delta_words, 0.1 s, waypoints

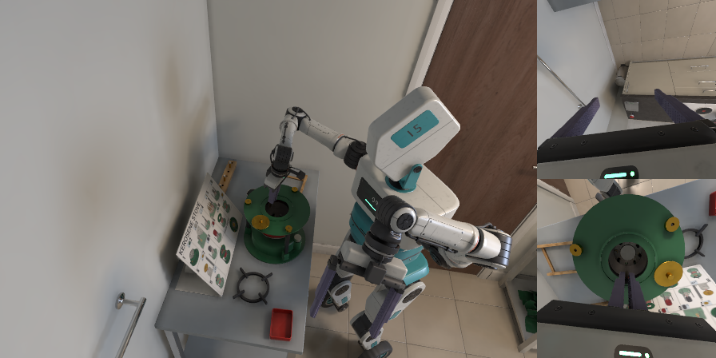R 59 1147 1016, -10 99 6, -52 -1 -85, 9. L 192 780 348, -31 83 -47, 95 24 -20, 128. Base. Camera 1398, 3 71 70, 100 -4 0

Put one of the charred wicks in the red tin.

R right 8 up 41 near 63 tipaway 1 tipright 1 close 9 L right 1 near 1 tipaway 0 B500500500
